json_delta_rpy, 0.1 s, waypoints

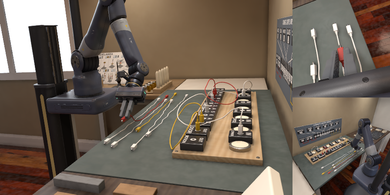R 385 -287 894, -2 -76 -65, -100 3 -1, 12. Base. Camera 815 -1194 1187, -34 91 -22, 94 33 -7

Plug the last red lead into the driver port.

{"arm": {"position": {"x": 22.7, "y": 52.9, "z": 19.6}, "rotation": {"roll": 6.2, "pitch": -0.5, "yaw": -0.5}, "grip": 0.00}, "base": {"forward": 0.5, "left": 0.5, "turn_left": 0.0}}
